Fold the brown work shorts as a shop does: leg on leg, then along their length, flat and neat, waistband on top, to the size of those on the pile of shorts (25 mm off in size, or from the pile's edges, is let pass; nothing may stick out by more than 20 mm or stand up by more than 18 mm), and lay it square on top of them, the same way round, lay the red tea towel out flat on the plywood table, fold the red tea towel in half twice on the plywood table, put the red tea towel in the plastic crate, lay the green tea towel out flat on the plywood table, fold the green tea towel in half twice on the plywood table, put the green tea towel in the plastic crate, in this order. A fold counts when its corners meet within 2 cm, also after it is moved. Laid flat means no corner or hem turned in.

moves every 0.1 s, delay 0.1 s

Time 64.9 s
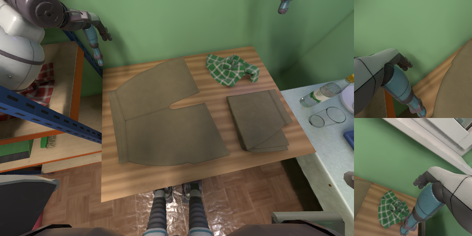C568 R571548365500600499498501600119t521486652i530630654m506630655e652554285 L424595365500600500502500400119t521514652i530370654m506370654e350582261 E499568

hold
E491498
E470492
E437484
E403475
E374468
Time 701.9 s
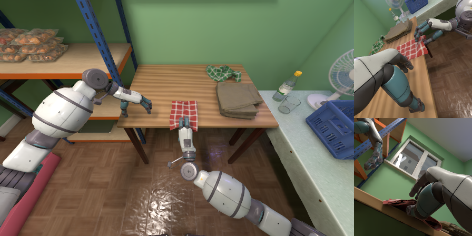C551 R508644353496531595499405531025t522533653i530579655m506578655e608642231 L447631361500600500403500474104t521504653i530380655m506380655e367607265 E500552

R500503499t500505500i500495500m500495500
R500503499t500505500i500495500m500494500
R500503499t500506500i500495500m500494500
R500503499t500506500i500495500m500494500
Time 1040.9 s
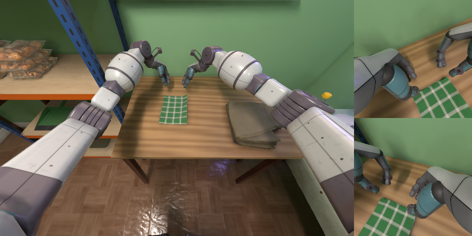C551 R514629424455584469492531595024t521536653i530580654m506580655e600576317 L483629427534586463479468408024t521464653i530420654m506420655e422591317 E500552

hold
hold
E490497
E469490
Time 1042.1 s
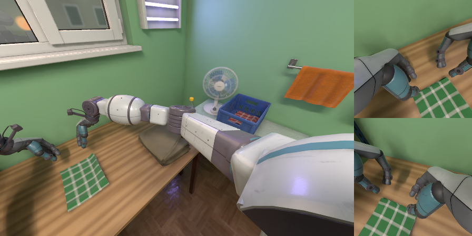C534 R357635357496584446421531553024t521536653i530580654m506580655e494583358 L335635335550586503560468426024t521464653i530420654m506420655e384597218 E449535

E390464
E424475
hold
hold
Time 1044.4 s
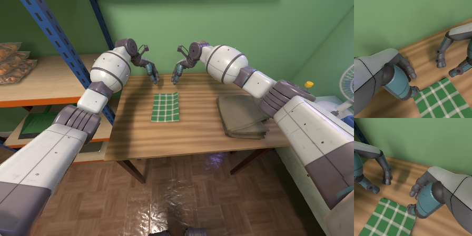C553 R503628425457584467487531594024t521536653i530580654m506580655e595576323 L472628426536586465485468406024t521464653i530420654m506420655e417590312 E497553

hold
hold
hold
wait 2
R500500499502497499500t500502500i500499500m500497500 L500500496501499501500t500498500i500501500m500502500
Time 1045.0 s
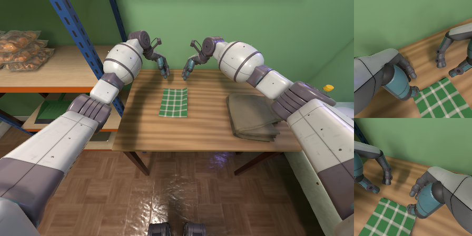C554 R514628425455584469492531595024t521536653i530580654m506580655e600575318 L483628428534586463480468407024t521464653i530420654m506420655e422590317 E500554

R499500499503493498500t500504500i500496500m500494500 L500500492502498502500t500496500i500504500m500505500
R498500497505489497500t500504500i500496500 L500500487503497504500t500496500m500505500
R497499497506486496500t500504500i500495500m500494499 L500500484503497505500t500496500i500504500m500505500
R498500496506485496500t500504500i500495500m500494500 L501499482504497505500t500496500i500504500m500505500
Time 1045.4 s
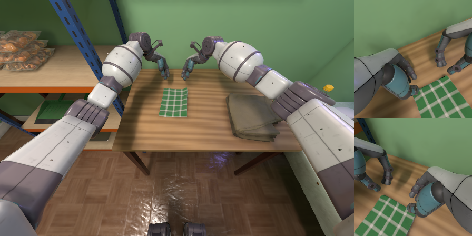C554 R513628424461587469483526595015t521540653i530576654m506575655e599575318 L483628424531589467484471406016t521460653i530424654m506425655e419593314 E500554

R497499496506485496500t500504500i500495500m500495500 L501500482504496505500t500496500i500504500m500505500
R497500496506485496500t500504500i500495500m500495500 L501499483504496505500t500496500i500504500m500506500
R497499496507484496500t500504500i500495500m500494500e499496502 L502500483503497506500t500496500i500504500m500506500
R498500496507484496500t500504500i500495500e499496502 L502500484503497506500t500496500i500504500m500505500
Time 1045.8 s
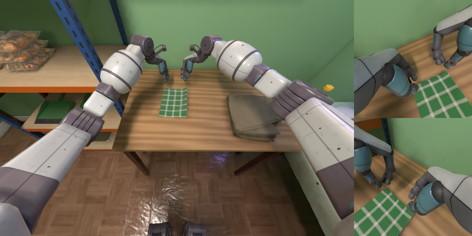C554 R513628423473591470464519591004t522545653i530570655m506568655e598575318 L483628417526593474491475404005t522456653i530429654m506432655e413599309 E500554

R498500496506485496500t500504500i500495500e498497502 L503501483503496505500t500496500i500504500
R497501496506485496500t500504500e497498502 L502500484504496505500t500496500i500505500
R497500496506485496500t500501500i500499500 L502500484504497506500t500496500i500504500
R497500495507485497500t501509497i500493497m500497498 L503500484504497506500t500492497i500505498m500503498
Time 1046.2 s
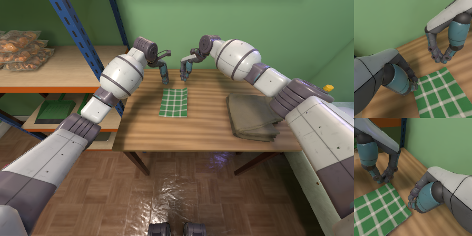C554 R512629421485595474445514583000t522549653i530566655m506564655e598574319 L483628411520596480498480402000t522451653i530434655m506435655e409602305 E500554

R497500495506485497500t502521492i499485494m500493496 L503499484504496506500t502480492i499512494m500507496
R498501495506484496500t503524490i499483493m501492496 L503500484503496505500t503477490i499515493m501508496
R497500496506484496500t502516494i499488495m501497498 L503500484503497505500t502486495i499511496m501503498
R497501495506485496500t501507497i500494497m500501500 L503501484503497506500t501494498i500505498m501500500e495502496
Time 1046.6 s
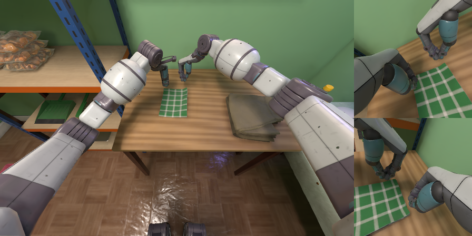C554 R512629420495598481429510570000t521552652i529564655m506560653e597574319 L484628405514598486504486401000t521447652i529435654m506439653e407605302 E500554

R497501495506485496500t500499499i501499499m499503501 L504500485504496506500t500501500i501500500m499498501
R497500495507485496500t500498500i501499500 L505500485504496506500t500501500
R497501495507485496500t500499500i501499500 L505500485504497505500
R498502494506485496500i500499500 L504501485503497505500
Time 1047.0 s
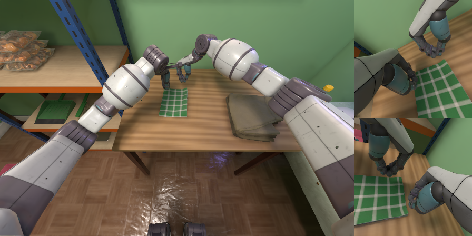C554 R511629418503599490416508554000t521549652i530565655m505563653e597574320 L486628399506600493511492401000t521449652i530434654m506437654e405606300 E500554

R498501495505484497500t501507498i500495498m501498500 L504500485503496505500
R498501495503484499500t503520492i499487494m501494497e497498502 L505501485502496504500
R498501496501483501500t503524490i499484493m501493497e494498503 L505500485502495502500
R499501495499483502500t502515494i499490496m500496498 L505501485501495500500i500502500
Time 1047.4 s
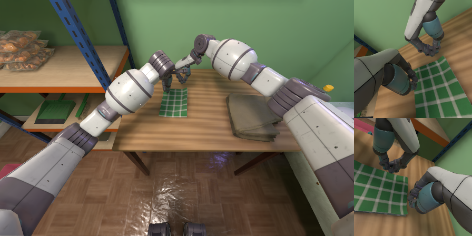C554 R510629416508600498407508535000t521552651i531563654m506561653e596574320 L487628393501600497516497401000t521449652i530434654m505437654e406608298 E500554

R498502495499483502500t501506497i499496498m500499499 L507502483501496500500t501499500
R499502495499483502500t500499500i498501500m500501501 L508502483501496501500
R498502495499483502500t500497500i499502500m500502501 L508502483501495501500t501498500i499502499e504505498
R498502494499483502500 L508502483501495500500e504504498
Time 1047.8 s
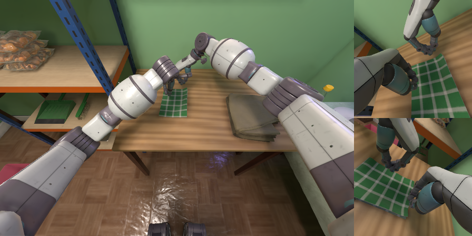C554 R510630414505600499401505511000t520551651i531565654m506562654e592574321 L490628386500600499523499403000t521450653i530434655m505437654e407611296 E500554

R498502495499483502500t500499500 L508503483501495500500
R498502495499483502500t501505498i500496499m500498499 L509503483501496501500
R498503495500483501500t502518493i499487495m500494497 L509504484500496501500
R499503495500484501500t504530487i499480491m501490495 L508504485500495501500
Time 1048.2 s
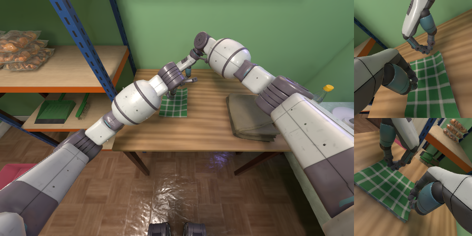C554 R509631412502600499401502487000t520551651i531564654m506562654e587574323 L493630379500600501529501404000t521449653i530434654m505437654e408614295 E500554

R498503495499483501500t503523490i499485493m501493496 L508504486501495500500
R499504496499483501500t504515494i503489496m500496498 L507505487501495500500
R497504497499483502500t503508497i505494498m500498499 L507506488501495501500
R498504497500483502500t501499499i499500500m499501500 L506507490501495501500
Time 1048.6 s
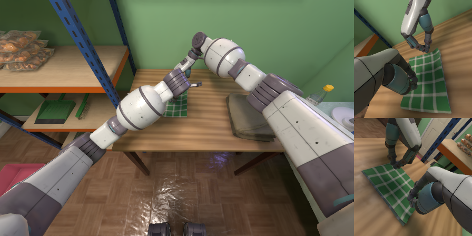C554 R508632410500600499407500464000t520554650i532563654m506562653e580573325 L496631374500600502536502407000t521449653i530434654m505437654e412617293 E500554

R499505497500483501500t500494501i499503501m500502501 L505507492501496501500
R500506498500483501500i500503501 L503507494501496501500
R499507499499484501500t500497501 L503508495501496500500
R499512500499489500500t501512496i499492497m500497498 L502513497501497500500
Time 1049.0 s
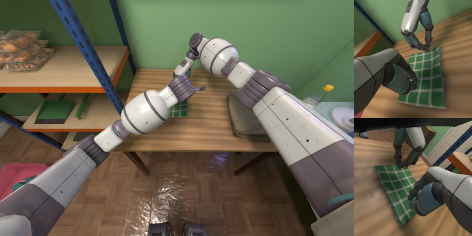C554 R508634409497600499418497442000t520548651i531566655m506563654e570572327 L498634371498600504542504409000t521449653i530434654m505437654e414619291 E500554

R500517500500494500500t500493502i499501501m500501501 L500518499501498500500e499504495
R501519500t500494502i500502501m500502501 L500519500
R500517500500499500500t500495502i500502501 L500517501
R500510500t501500501 L500510500
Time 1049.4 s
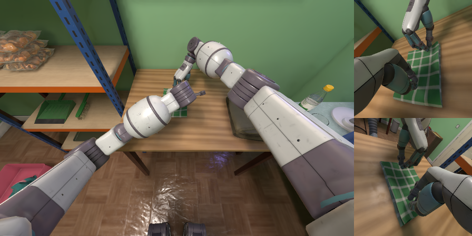C554 R508641409496600498423496436000t520545652i531566655m506564655e562571328 L498641370498600505544505410000t521449653i530434654m505437654e414621289 E500554

Ri499499500
R500500500t501502501 L500500500500500500500
Rt500503500
R500501500t500504500 L501501500
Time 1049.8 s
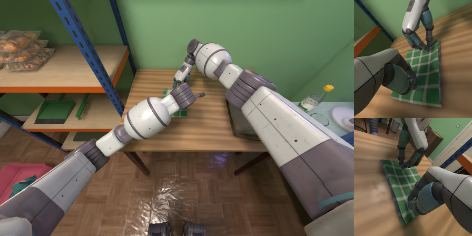C554 R508643409497600498424496436000t521546653i530566655m506565655e561572328 L498643370498600505544505410000t521449653i530434654m505437654e414622288 E500554

R500505500t501503499i500497499m500499499 L500505500
R500509500t502515495i499488495m501494497 L500509500
R499511500t504527489i499480491m501490495 L500511500
R499509500t504529486i499479490m501490495 L500509500
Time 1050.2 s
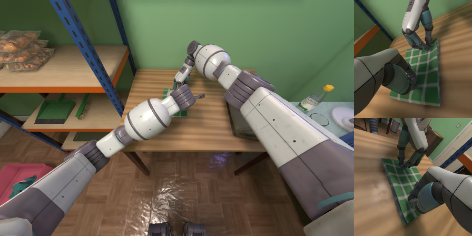C554 R508645409497600498424496436000t521551652i531563654m506562653e560572328 L498645370498600505544505410000t521449653i530434654m505437654e414623288 E500554

R500507500t503520490i496486493m500495497 L500507500m501503500
R501505500t505526486i494482491m501491495 L500505500t502486495i500510496m501507498
Ri498479490 Lt504474489i499518492m501510496
Rt507527488i498478490 L499503501t505467484i499522489m501511494
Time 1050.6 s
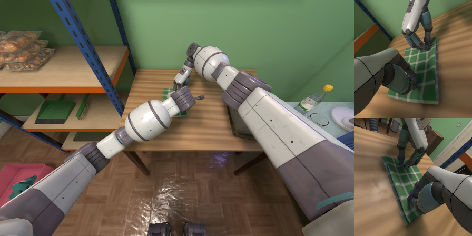C554 R507647409497600498424496436000t519555650i531561654m507561653e558573329 L499647370498600505544505410000t521447652i530435654m506440653e415624287 E500554

Lt505469485
hold
Rt506528487
Ri498478489
R501503501m500490495
R504503500500502499500 L499503501500502500500
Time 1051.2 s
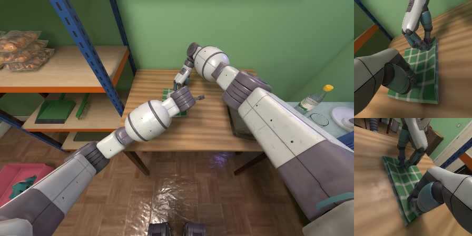C554 R507647409497600498424496436000t519555651i530561654m507561653e558573328 L498647370498600505544505410000t521446652i529435654m507441653e414624287 E500554

R507503499500505500500 L500502501500505500500
R513503497500508500500 L500502500500509500500
R517503495499510500500 L500503500500511501500
R519503493499512501500 L499502500500512501500
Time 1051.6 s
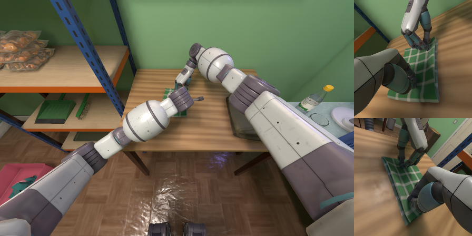C554 R511647408497600498419497441000t519555651i530561654m507562653e565576327 L499647370499600505536505407000t521446652i529435654m507441653e413623286 E500554

R518503493499512501500 L499502500499513500500
R518503492500512501500 L499502500499513500500
R517503491500512501500 L499502500500513500500
R517503490499512501500 L500502499500513500500
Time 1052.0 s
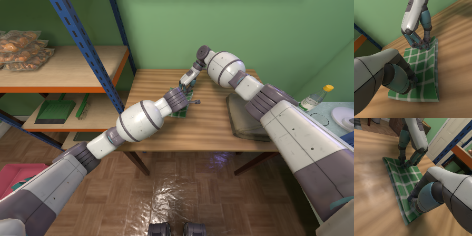C554 R517647405496600499411496455000t519555651i530561654m507562653e581581322 L499647370499600505520505402000t521446652i529435654m507441653e407621285 E500554

R517503490499512501500 L500502499500513499500
R516503489499512501500 L499502500499512499500
R516503488500512501500 L499502500499512500500
R515503487500511501500 L499503499500513500500
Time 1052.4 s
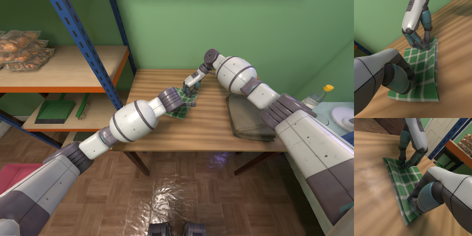C554 R523647401495600499404495471000t519555651i530561654m507562653e595586315 L499647370500600505502505400000t521446652i529435654m507441653e401619284 E500554

R515503487499511501500 L499502499500513500500
R512503489499509500500 L499502499500510500500
R508503492499507500500 L499503500499507500500
R504503496
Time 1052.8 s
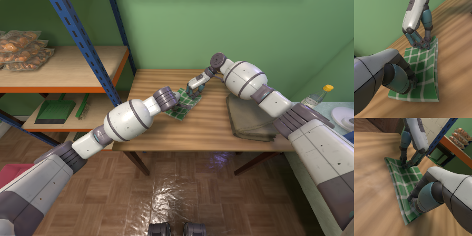C554 R528647396494600500401494484000t519555651i530561654m507562653e606590308 L499647369500600505487505401000t521446652i529435654m507441653e396617284 E500554

R503503498 L499502500500502499500
hold
R501503499500501500500 L499502500500500500500
hold
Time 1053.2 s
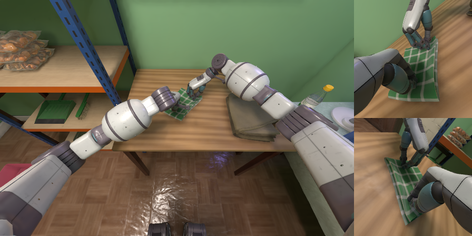C554 R528647396494600500401494486000t519555651i530561654m507562653e608590306 L499647369502600505484505401000t521446652i529435654m507441653e395616283 E500554

R501503500
hold
R502503498499501500500 L499503500500502500500
R505503495500503500500 L500503500500504500500
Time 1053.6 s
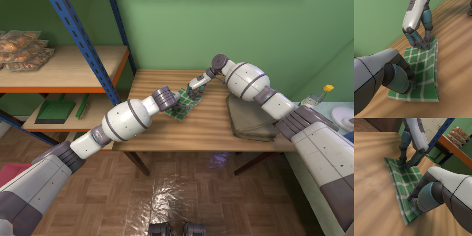C554 R528647396494600500401494487000t519555651i530561654m507562653e609591306 L499647369501600505484505401000t521446652i529435654m507441653e395616284 E500554

R508503491500507500500 L499502500499508500500
R511503487500510500500 L499502499499511500500
R512503484499512501500 L499502499500513500500
R512503482499513501500 L499502499500514500500
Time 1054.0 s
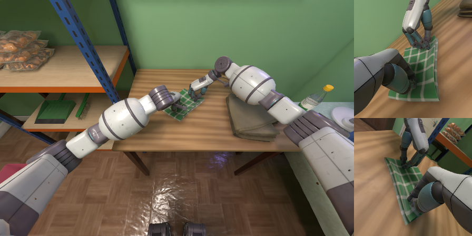C554 R531647392494600501400494497000t519555651i530561654m507562653e614592301 L499647369502600504473505404000t521446652i529435654m507441653e392615283 E500554

R511503481500514501500 L499502500500515500500
R509503480500513501500 L499502500499514500500
R508503480500513501500 L499503500499514500500
R508503480499513501500 L499503499499514500500
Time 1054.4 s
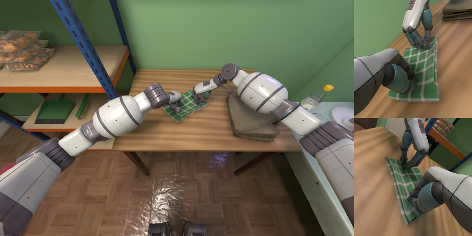C554 R535647385492600502402492516000t519555651i530561654m507562653e625594291 L499647369502600504454505411000t521446652i529435654m507441653e388611284 E500554

R507503480499513501500 L498502499500515500500
R506503479500513501500 L498502500500514500500
R504503479500513501500 L498503500500514500500
R503503478500513501500 L499503500499514500500
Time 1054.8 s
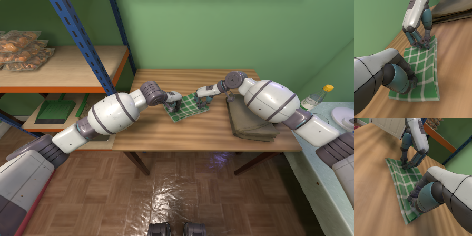C554 R537647377492600504406491533000t519555651i530561654m507562653e634594282 L498647368503600504438505422000t521446652i529435654m507441653e384607285 E500554

R502503479500513500500 L498502500499514500500
R502503479500513500500 L498502500499514500500
R500503479500513501500 L498503500499514500500
R499503478500513501500 L498503500500515500500
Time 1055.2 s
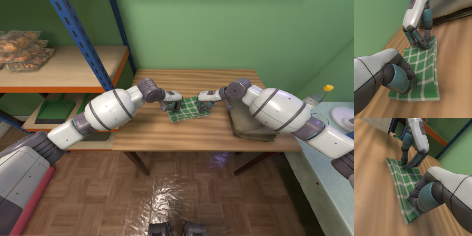C554 R538647369492600506414491550000t519555651i530561654m507562653e641594273 L498647368504600503424504435000t521445652i529435654m507441653e382603286 E500554

R498503478500513501500 L498502500500515500500
R497503479500513501500 L498502500499514500500
R496503479500513501500 L498503500499514500500
R495503479500513500500 L498503500499514501500
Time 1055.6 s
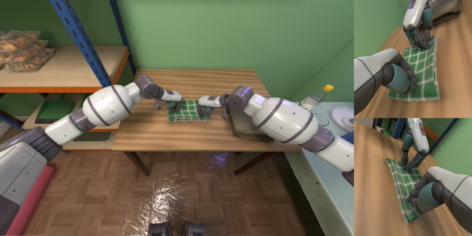C554 R537647361492599508424489564000t519555651i530561654m507562653e645595265 L498647368504600502412505452000t521445652i529435654m507441653e381599289 E500554

R494503479500513500500 L498502500500514501500
R493503480500513500500 L499502500500514500500
R492503480500513501500 L498502500499514500500
R491503480500514501500 L498503500499515500500
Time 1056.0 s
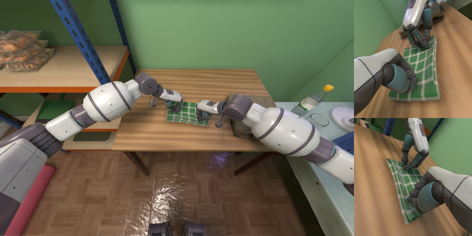C554 R534647353493599510437488577000t519555651i530561654m507562653e645599259 L498647367504600502405505470000t521445652i529435654m507441653e381597291 E500554

R490503481500514500500 L498503501500515501500
R488503481500513500500 L498502501500514501500
R489503484500511500500 L498502500499512501500
R491503487500509500500 L498503500499510500500
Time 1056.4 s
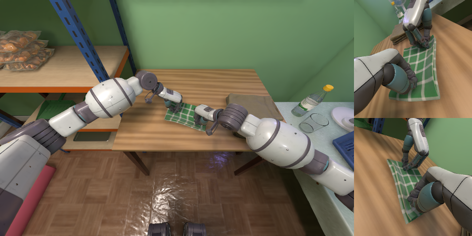C554 R530647346494599511452487587000t519555651i530561654m507562653e642606254 L497647368504600501401504489000t521445652i529435654m507441653e383596294 E500554

R494503491500506500500 L499503500500507500500
hold
R499503498499501500500
hold
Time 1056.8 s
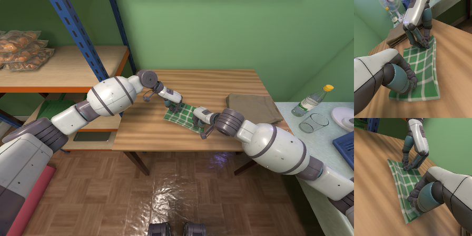C554 R529647343495599512458487590000t519555651i530561654m507562654e639611252 L497647367504600500400504497000t521445652i529435654m507441653e385596295 E500554

hold
R498503498500501500500 L499502500499502501500
R496503495500504500500 L499503500500504501500
R493503491500507500500 L498503500500507500500
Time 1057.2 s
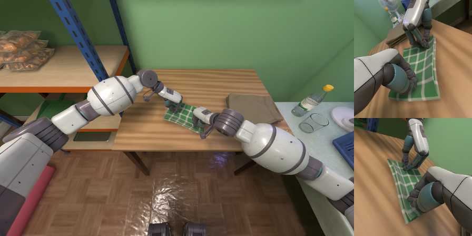C554 R528647343495599512459487590000t519555651i530561654m507562653e639611252 L497647367504600500400504499000t521445652i529435654m507441653e385596296 E500554

R489503488500509500500 L498502500500510500500
R486502486500511500500 L498502500500512500500
R485502486500512500500 L498502500500513501500
R484503486500512500500 L498502499499513501500
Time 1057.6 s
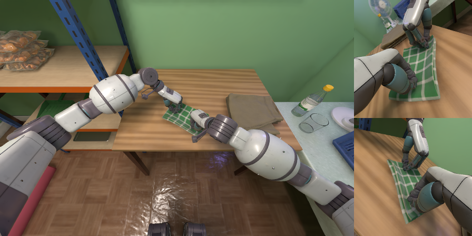C554 R524647338496599513472486595000t519555651i530561654m507562654e633618250 L497647367504600500401504512000t521445652i529435654m507441653e387595297 E500554

R483502486500512500500 L498503499499513501500
R483502486500512500500 L498502499500513500500
R482503487500512500500 L498502499500513500500
R482503488500512500500 L497503498500513501500
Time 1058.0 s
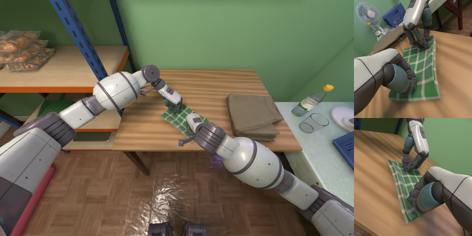C554 R518647333498599514488486598000t519555651i530561654m507562654e623627248 L496647366504600499405504530000t521445652i529435654m507441653e391595300 E500554

R482502489500512500500 L497502498500513501500
R481502490500512499500 L497502498500513501500
R481503490500512499500 L498503498499513501500
R480503491500512500500 L498502498499513501500
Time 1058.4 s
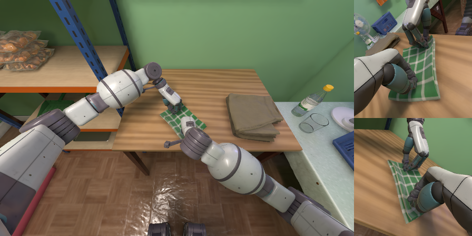C554 R511647329501599515504485599000t519555651i530561654m507562654e609636248 L495647366504600499411504546000t521445652i529435654m507441653e394594303 E500554

R480502491500512500500 L498502498500513500500
R479502492500512499500 L497502498500513500500
R479503493500512499500 L497502497500513501500
R479502494501512500500 L497502497500513501500
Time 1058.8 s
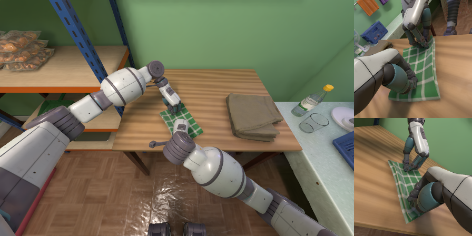C554 R503647326504599515520484597000t519555651i530561654m507562654e594643247 L495647365503600498421504561000t521445652i529435654m507441653e397593306 E500554

R479502494501512500500 L498503497500513501500
R479502494500512500500 L498502497499513501500
R478502495500512499500 L497502497499513501500
R478502496500512499500 L497502497500513500500
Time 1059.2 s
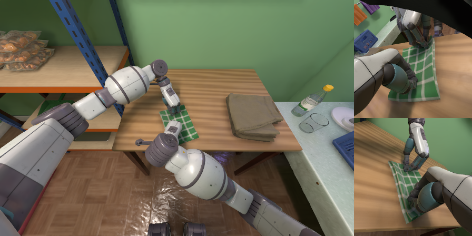C554 R496647324506599515536484592000t519555651i530561654m507562654e579647248 L494647363502600497433503574000t521445652i529435654m507441653e401592308 E500554

R478502497500511500500 L497502496500513500500
R481502498500510500500 L497502496500512501500
R485502499500508500500 L498503497500510501500
R490502499500506500500 L499503498499506501500
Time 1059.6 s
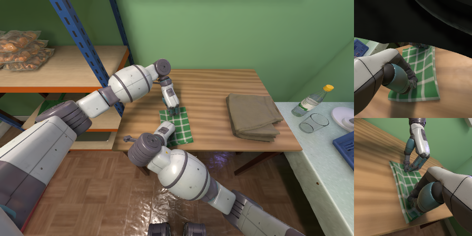C554 R489647323508599515548483586000t519555651i530561654m507562654e563650247 L493647362502600497445503584000t521445652i529435654m507441653e404590310 E500554

hold
R498502500 L500502500500501500500
hold
hold
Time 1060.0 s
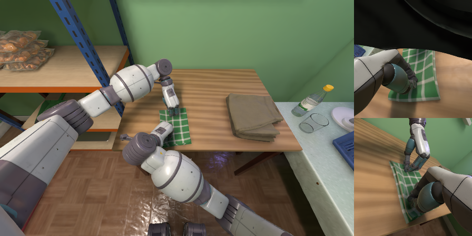C554 R486647323509599514553483583000t519555651i530561654m507562654e556651243 L493647362502600497450503587000t521446652i529435654m507441653e405590311 E500554

Re495502491
hold
L502503500500502500500
L505502500500504500500
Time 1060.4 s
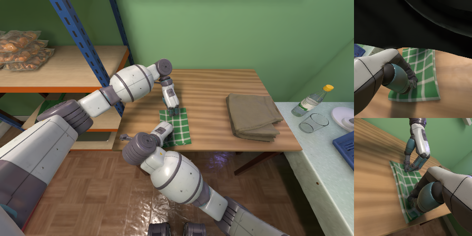C554 R486647323509599514552483583000t519555651i530561654m507562654e554652241 L493647362502600497450503587000t521446652i529435654m507441653e405590311 E500554

L508502500499505500500
L509502500500506500500
L508502500500506500500
L507502500500504500500
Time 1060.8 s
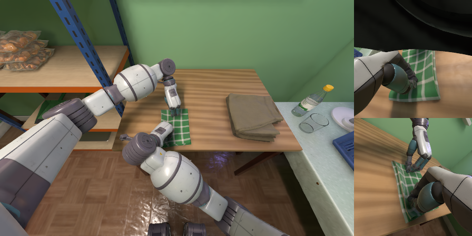C554 R486647323509599514552483583000t519555651i530561654m507562654e554652241 L496647362502600497457503590000t521446652i529435654m507441653e408590313 E500554

L504502500500502500500
hold
hold
hold
R500493500e492501494 L501494500
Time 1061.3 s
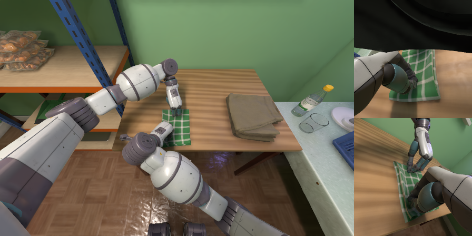C554 R486647323509599514552483583000t519555651i530561654m507562654e555652241 L497647361501600497459503591000t521446652i529435654m507441653e410590314 E500554

R500484500e484502491 L501485500
R500478500501497500500e487500496 L499477501500497500500
R502478501502495499500e497499503 L497477500500493500500
R506481503502492499500 L493479501500488500500
